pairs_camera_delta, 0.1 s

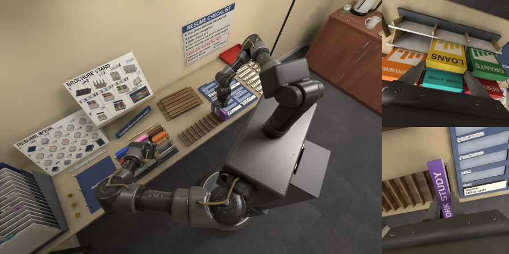R 213 -129 1295, 3 48 88, 80 -54 27, 24. L -262 151 1076, -24 15 96, -79 54 -28, 98. Base. Camera 1184, -3 -49 -87

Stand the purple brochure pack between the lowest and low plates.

R: position x=-7 y=-19 z=-37 rotation rx=+1.0 ry=-1.3 rz=-1.0 grip=-24 | L: position x=-1 y=-24 z=-41 rotation rx=+0.0 ry=+0.3 rz=+0.0 | base forward=+0 left=+0 turn_left=+0.0
